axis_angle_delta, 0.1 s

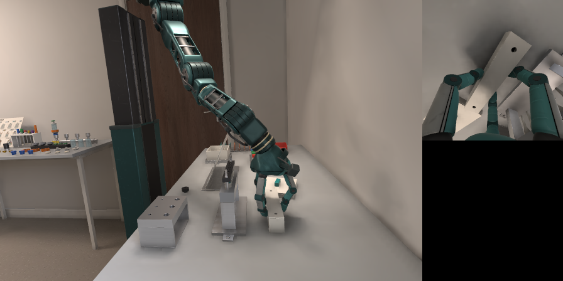R 455 -343 28, 0 0 -100, -100 -7 0, 48, tips 0 -28 155, 30 17 153, -30 17 153. Base. Camera 459 -938 317, -25 95 -18, 97 24 -7

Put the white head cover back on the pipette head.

position: 0.0 0.0 0.0; rotation: -0.20 0.97 0.11 0.1; gripper: 3.3; thumb: 0.0 2.3 -1.0; index: -1.0 -0.6 -0.3; middle: 1.0 -0.6 -0.2
base: 0.0 0.0 0.0
